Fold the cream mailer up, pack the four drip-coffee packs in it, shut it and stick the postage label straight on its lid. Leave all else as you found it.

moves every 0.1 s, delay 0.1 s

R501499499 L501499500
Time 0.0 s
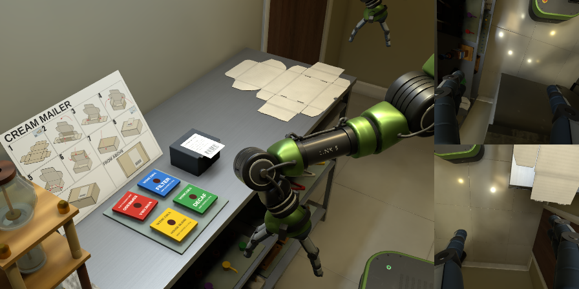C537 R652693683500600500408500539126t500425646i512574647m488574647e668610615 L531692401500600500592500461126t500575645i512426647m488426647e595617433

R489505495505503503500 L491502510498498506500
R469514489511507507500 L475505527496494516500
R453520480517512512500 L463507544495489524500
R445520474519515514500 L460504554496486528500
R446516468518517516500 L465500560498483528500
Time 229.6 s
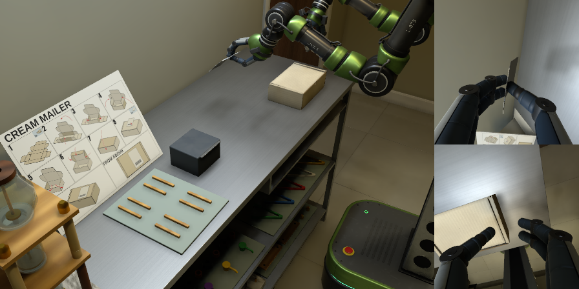C537 R588689663499600501573500569036t500473646i512526647m488526647e675661637 L511671606425547547538588472000t500507646i512494646m488493646e615660544

L554497551503501501500
L557498547503501501500
L561502541
L563504537502501500500
L566508531502501499500
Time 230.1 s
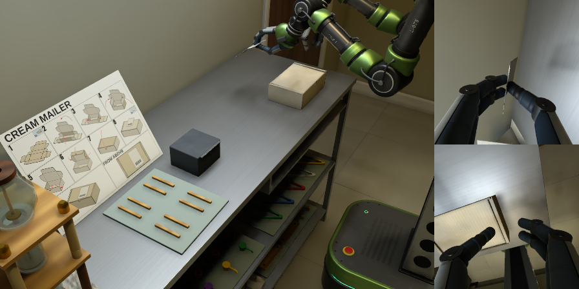C537 R588689663500600500573500568036t500473646i512526647m488526647e674661638 L532671626425544548537590475000t500507646i512494647m488493646e625662546

L568510526
L570514519
L570517512500501499500
L570521504499501498500
L565522498498501498500
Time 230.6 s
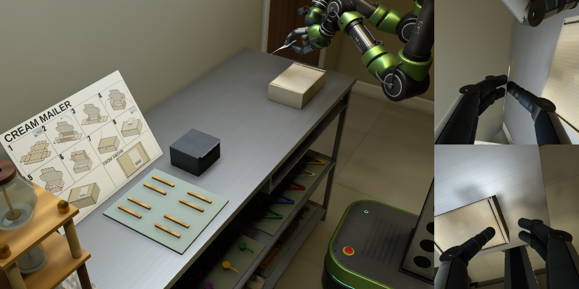C537 R588689663500600500573500568036t500473646i512526647m488526647e674661638 L566677637425545549538590476000t500507646i512494647m488493646e634663540

L545516496
L522508497
hold
hold
hold
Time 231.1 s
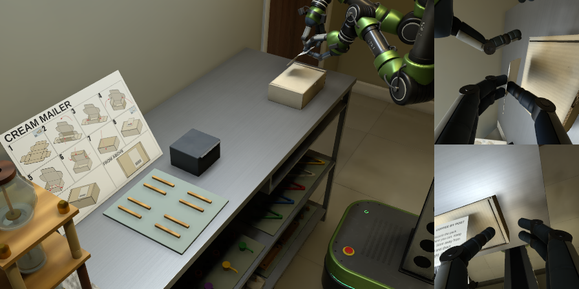C537 R588689663500600500573500568036t500473646i512526647m488526647e674661638 L580682636426546549539589474000t500507646i512494647m488493646e637663533

L497506502t500495497i500506497m500506497
L495513504499499500500
L493518505
R499500498 L495519503499499499500
R490505492 L499518500498500498500
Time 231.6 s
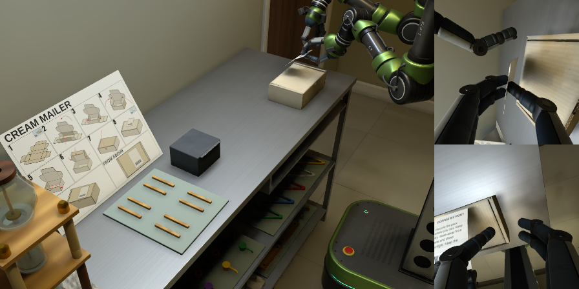C537 R588689663500600500573500568036t500473646i512526647m488526647e674661638 L578687638426547548539588474000t500508646i512495646m488494645e637663535

R481509484 L504518497497500496500
R475512479 L508517494496500494500
R472513477 L510517492496500493500
R472514477500500500500 L511517492496500493500
R472514476 L510517493496500493500
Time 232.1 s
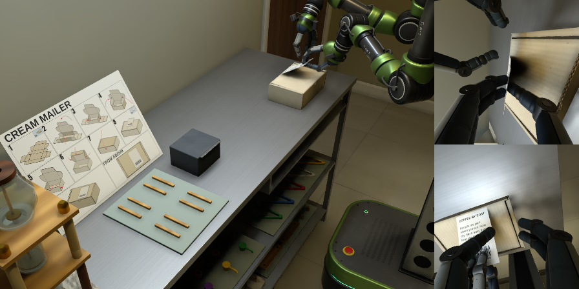C537 R579693656500600500573500569036t500473646i512526647m488526647e670660638 L581695636430555545546584470000t500508646i512495646m488494645e637663535

R472513477 L507512496497500495500
R474513478 L503506498
R482508485
hold
hold
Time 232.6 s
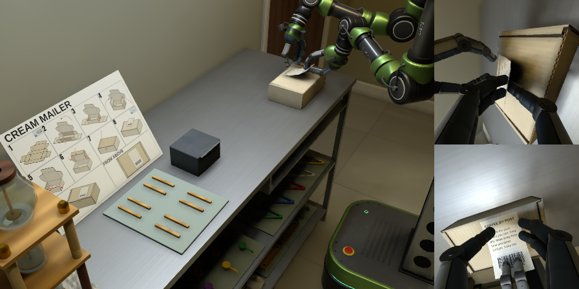C537 R568699648500600500573500569036t500473646i512526647m488526647e663658637 L582699635433560543550580467000t500508646i512495646m488494645e637663535

hold
hold
hold
hold
hold
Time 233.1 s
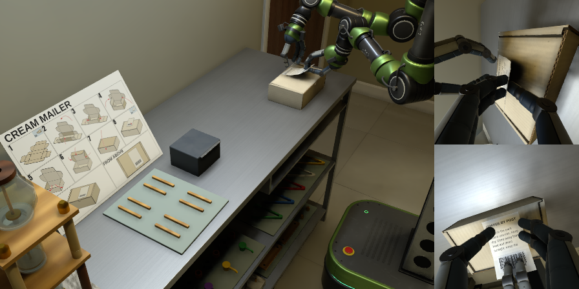C537 R568699648500600500573500569036t500473646i512526647m488526647e662658637 L583699635433560543550580467000t500508646i512495646m488494645e637663535

R501500500
hold
hold
R498508495
R496517491
R496520491
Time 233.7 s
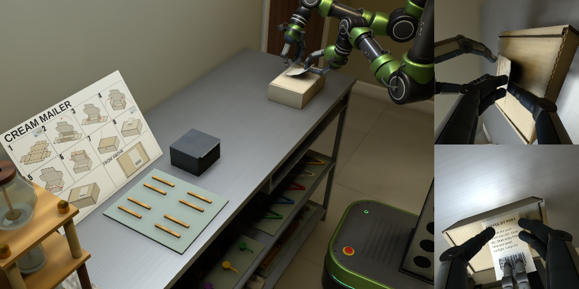C537 R567700647500600500573500569036t500473646i512526647m488526647e662658637 L583699635433560543550580467000t500508646i512495646m488494645e637663535

R498516494
R500509497
hold
hold
Lt500495499i500505498m500503499
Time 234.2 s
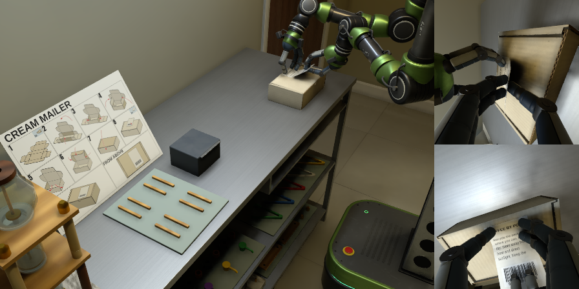C537 R566705645500600500573500568036t500473645i512527647m488526647e662658636 L582699635433560543550580467000t500508646i512495646m488494645e637663535

Ri500499500 Lt500498499i500502499m500501499
Lt500501500i500499500m500499500
Rt500499501 Lt500502500i500498500m500498500
Lt500504500i500496500m500496500
Rt500498501 Lt500505500i500495500m500495500
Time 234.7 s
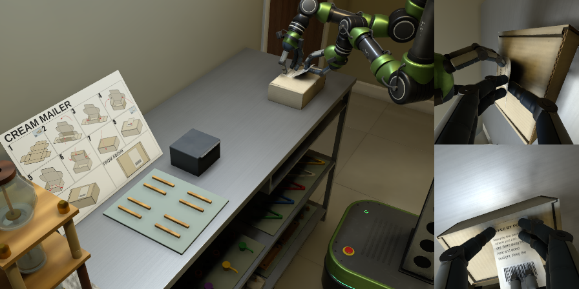C537 R566705645500600500573500569036t500474645i512527647m488526647e662658636 L582699635433560543550580467000t500509646i512494646m488493645e637663535

Lt500514499i500487500m500487501
Ri500498500 Lt500523498i500480500m500479501
Lt500531497i500474500m500473501
Lt500529496m500480501
Lt500522496i500487500m500489500
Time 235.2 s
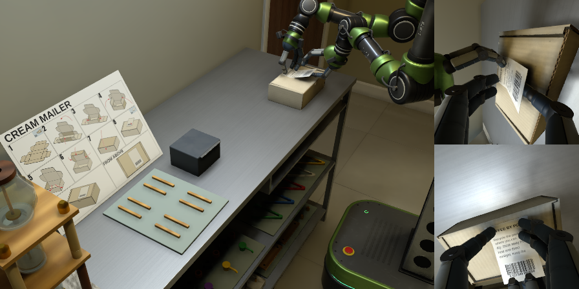C537 R566705645499600500573500569035t500474645i512526646m488526647e662658636 L582699635433560544550580467041t500532645i512475646m488473646e637663535

hold
Rt500497500 L503501498t500511499
L506501495t500508501
Ri500501500 L511501492
L519500487t500506502
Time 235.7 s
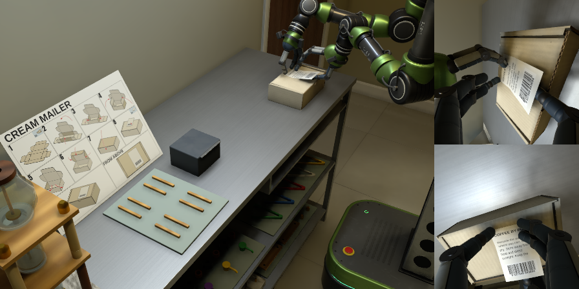C537 R566705645500600500573500569035t500473645i512524646m488526647e662658636 L583698635432559544550581468066t500545642i512462646m488462646e637663535

Rt500498501 L524500483t500505502
Ri500502501 L526500481t500504502
L524500478t500504502
R506503496i500502501 L510494472500500501500t500496501
R512503492i500503501 L493488464t500492500
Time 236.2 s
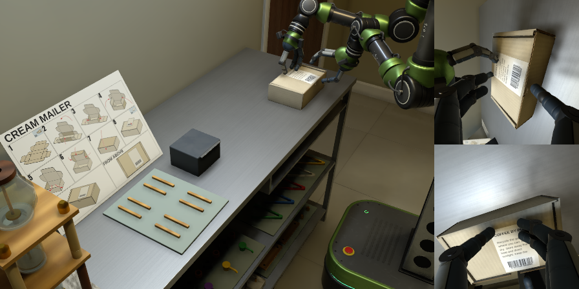C537 R566705645500600500573500569035t500473645i512525646m488526647e662658636 L592698628433560544550580467069t500548645i512462646m488462646e639663526

R518503488 L479483459501500502500t500492500
R520503487 L472481456502500502500
R521503487t500500501 L470481456502500503500
R520503488 L469481456502500503500
R520503488 L468481456502500503500
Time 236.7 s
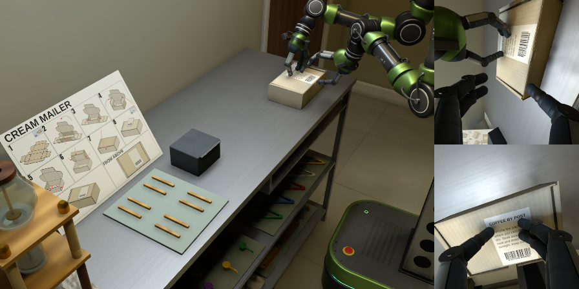C537 R572705641499600500573500568038t500471646i512526647m488526647e669660634 L584692611432558545548582468060t500540646i512462646m488462646e645661513

R520504488t500501500 L468481456502500503500
R520504488 L468481457501500503500
R520504488 L471482459501500503500
R520503488 L480487472
R519503489i500501500 L491494486
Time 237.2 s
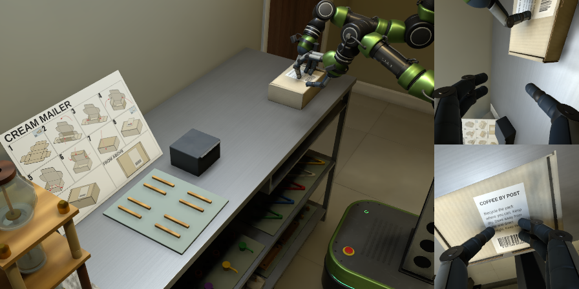C537 R579705637499600500573501568037t500472646i512526647m488526647e677662632 L571684594430554547545584470060t500539646i512462646m488462646e659658511

R514503492t500501500 L498498496
hold
hold
Rt500501499
hold
R503501500t500496500i500504500m500504500 Lt500504500i500496500m500495500
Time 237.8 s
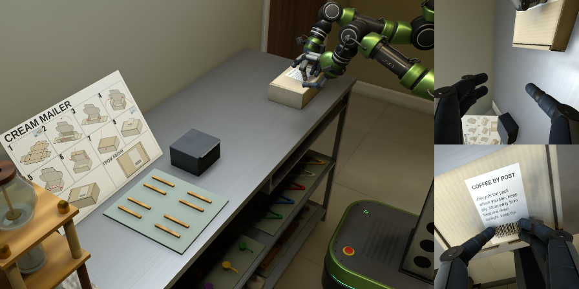C537 R584706633499600500573500569036t500473645i512527646m488526647e681663630 L567682588430553547544585471060t500539646i512462646m488462646e661658512

R505492504501500500500t500486500i500514500m500513500 Lt500505500i500495500
R508482510503499501500t500478500i500522500m500521500
R514474521506498503500t500483500i500516500m500515500
R520472531509497504500t500493500i500507500m500507500
R525472538511497504500t500501500i500499500
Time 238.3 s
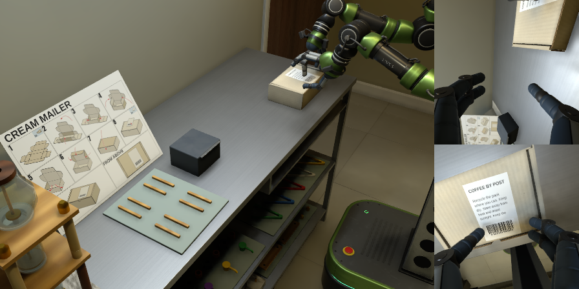C537 R587700638497600505572498570073t500454645i512545647m488543647e683663630 L567682588430553547544585471069t500544646i512458646m488458646e661658512

R527472541512496504500t500502500i500498500
R526471541512496505500
R526472541512496505500
R525472541512497505500
R524474539512497504500
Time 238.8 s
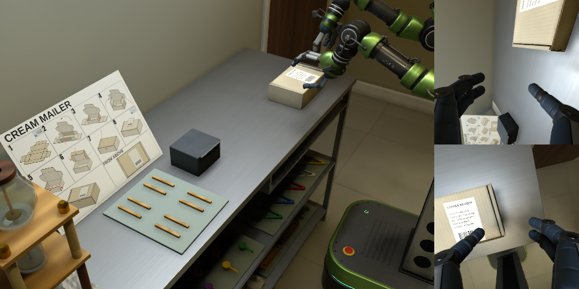C537 R598687657489597522568492573071t500455645i512543647m488543647e690663629 L567682588430553547544585471069t500544646i512457646m488458646e661658512

R517481527
R509491513505499501500
hold
hold
R501499499500500500500
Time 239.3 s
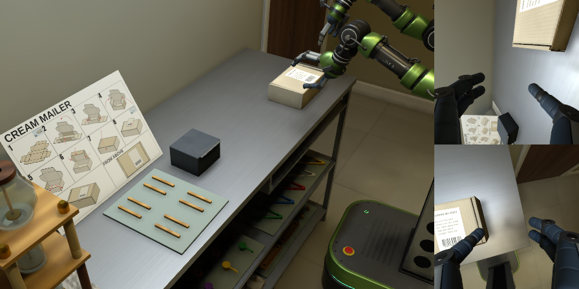C537 R603681666485594531567487573071t500455645i512543647m488543647e693663628 L567682588430553547544585471069t500544646i512457646m488458646e661658512

R501499499
hold
R499501497499500500500t500504500i500496500m500496500
R492508486496501498500t500512500i500488500m500488500
R483516473492503496500t500512500i500488500
R477522464489504495500t500512500i500488500m500488500
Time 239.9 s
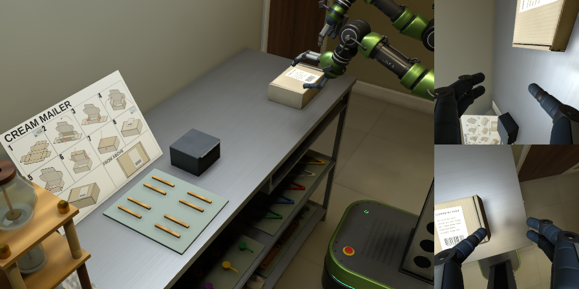C537 R601683663487595528567488573058t500462646i512537647m488537647e693663628 L567682588430553547544585471069t500544646i512457646m488458646e661658512

R475523461487504495500t500504499i500497499m500496499
R475523460487504495500t500514497i500489498m500489498
R476523460487504495500t500503499i500497499m500497499
R477523461488504495500t500512497i500490498m500490498
R478524463488503496500t500496502i500501501m500501501
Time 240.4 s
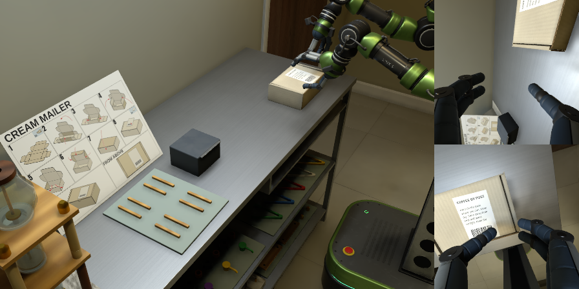C537 R590694645496599510571495570033t500475644i512526645m488526646e685663631 L567682588430553547544585471069t500544646i512457646m488458646e661658512

R482525470491502497500t500496502m500502501
R487525479
R493522488
R496517494499500501500
R495510501
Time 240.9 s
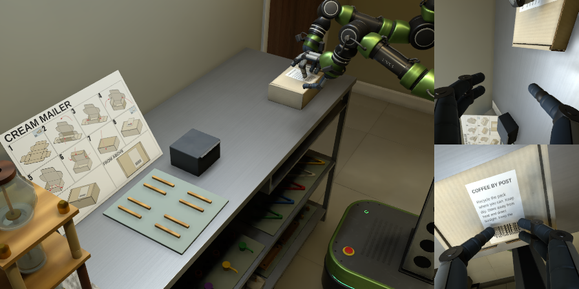C537 R583704635501600501573499569037t500472646i512526646m488527647e680662631 L567682588430553547544585471069t500544646i512457646m488458646e661658512

R491504506
R487502510
R485501511
R485501512
R485501512i500501501
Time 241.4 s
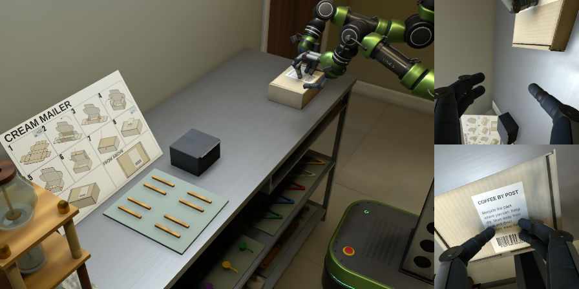C537 R578706637500600500572500569036t500473645i512526646m488527647e676662632 L567682588430553547544585471069t500544646i512457646m488458646e661658512

R485501512
R485501512t500498501
R486502511i500501501
R486502511
R491502508t500498500
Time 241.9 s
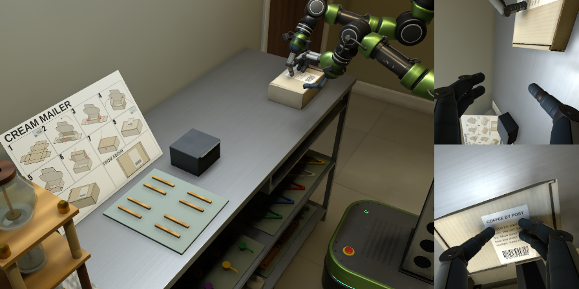C537 R572705642500600500572500569037t500472646i512527647m488527647e668660634 L567682588429553547544585471069t500544646i512457646m488458646e661658512

Ri500501500
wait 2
R501502502
R501500502t500494501i500506501m500505500
R505492505502500500500t500484500i500517501m500513500
R511482509503500501500t500478500i500523500m500516500
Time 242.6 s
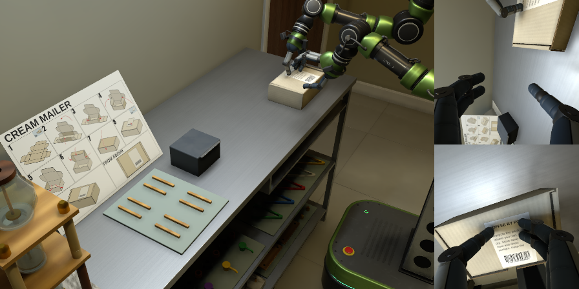C537 R570705643499600500572500569039t500471645i512527646m488527647e666659635 L567682588430553547544585471069t500544646i512457646m488458646e661658512

R522474518506498502500t500486499i500515499m500512500
R532471525509497504500t500496500i500504499
R538471530511496505500t500502500i500498500
R539472532512497505500t500503500
R539472532512497504500
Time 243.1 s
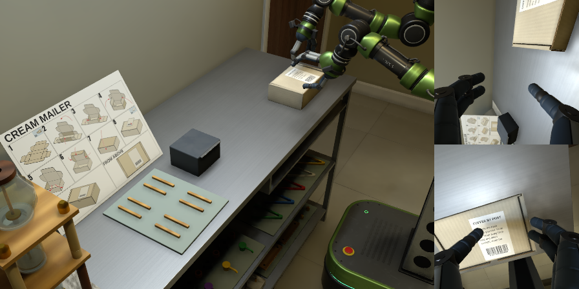C537 R579695652495599510570497571072t500454645i512545646m488542647e674661634 L567682588430553547544585471069t500544646i512457646m488458646e661658512

R539473532512497504500i500499500
R539473532512496504500
R537474530512496504500
R526481520
R513490509504499501500
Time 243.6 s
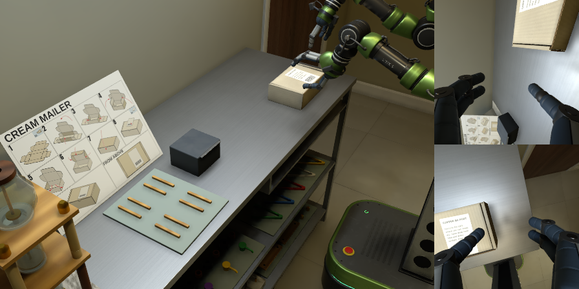C537 R596683667487595527567489573070t500455645i512543647m488542647e686663631 L567682588430553547544585471069t500544646i512457646m488458646e661658512

hold
R501500500501500500500
R500500500
hold
hold
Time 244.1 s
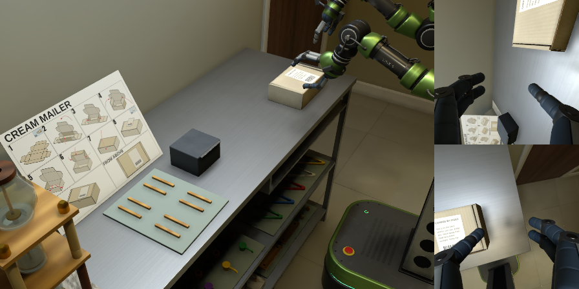C537 R599681669485594530566487574070t500455645i512543647m488542647e688663631 L567682588430553547544585471069t500544646i512457646m488458646e661658512

hold
hold
hold
hold
hold
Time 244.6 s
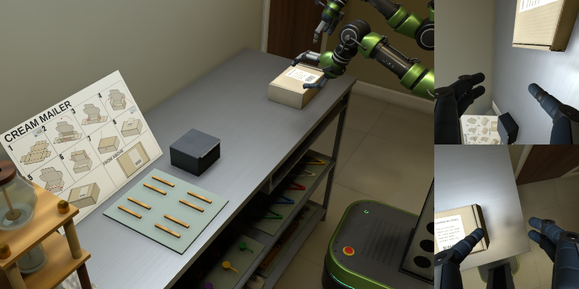C537 R599681669485594531566486574070t500455645i512543647m488542647e688663631 L567682588430553547544585471069t500544646i512457646m488458646e661658512

hold
hold
hold
hold
hold
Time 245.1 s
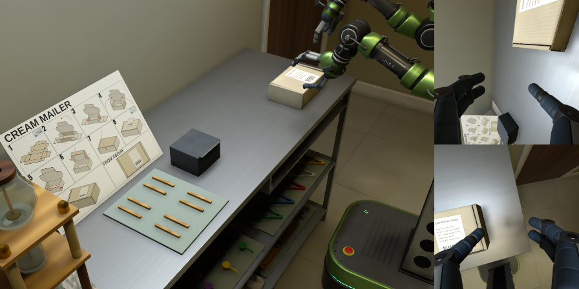C537 R599681669485594530566486574070t500455645i512543647m488542647e688663631 L567682588430553547544585471069t500544646i512457646m488458646e661658512

done
